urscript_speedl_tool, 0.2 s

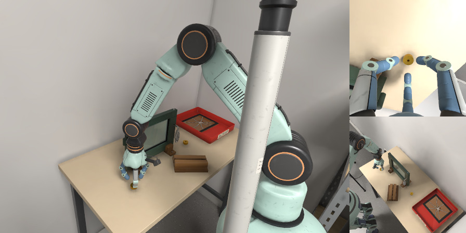R -93 641 649, 0 100 0, -73 0 -68, 43, tips 0 -30 146, 25 15 146, -26 15 146. Base. Camera 1450, 5 46 88, 99 -11 0

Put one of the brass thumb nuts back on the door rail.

speedl(in_tool([0.002, 0.005, 0.035, 0.00, 0.00, 0.00]), a=5)
rq_move(180)
set_thumb([0.000, 0.011, -0.003])
set_index([-0.011, -0.008, -0.003])
set_middle([0.014, -0.009, -0.001])
set_base([0.000, 0.000, 0.00])
